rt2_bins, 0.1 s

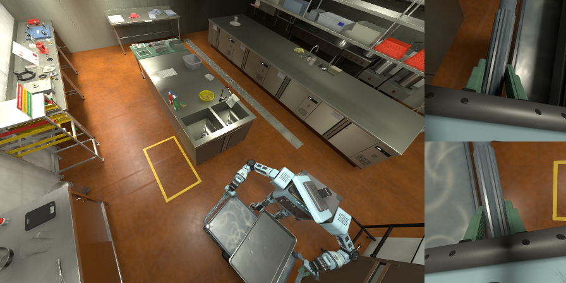R 409 -523 932, 57 1 -82, 0 -100 -1, 33. L 411 363 937, 58 0 -81, 0 -100 0, 33. Base. Camera 830 -494 2506, -44 -32 -84, -69 72 8

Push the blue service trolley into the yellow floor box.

0 128 128 128 128 128 128 255 128 128 128 128 128 128 255 128 128 128
